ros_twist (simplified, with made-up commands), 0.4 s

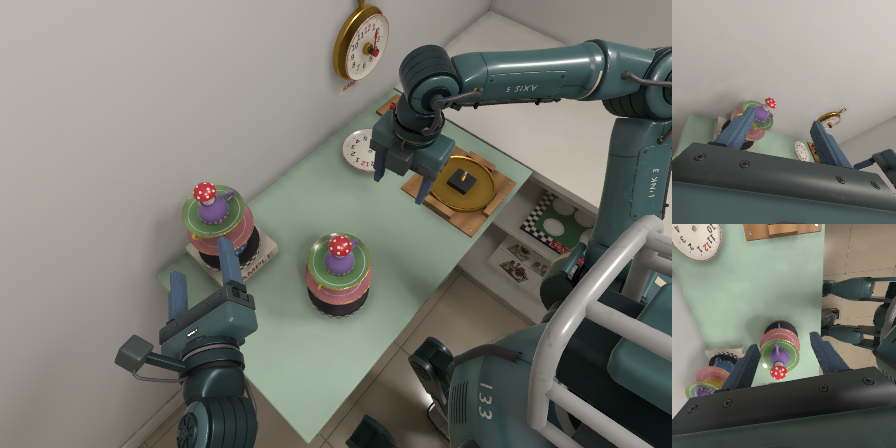R 404 -123 1099, 0 0 -100, -99 -14 0, 70. L 500 196 1143, 86 -49 -16, -35 -79 50, 78. Base. Camera 229 232 1608, 34 -38 -86, -73 -68 1

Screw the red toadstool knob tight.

right_twist: {linear: {x: -0.011, y: -0.047, z: 0.012}, angular: {x: 0.00, y: 0.00, z: 0.00}}
right_gripper: {position: 0.070}
left_twist: {linear: {x: 0.000, y: 0.000, z: 0.000}, angular: {x: 0.00, y: 0.00, z: 0.00}}
left_gripper: {position: 0.078}
cmd_vel: {linear: {x: 0.000, y: 0.000}, angular: {z: 0.000}}
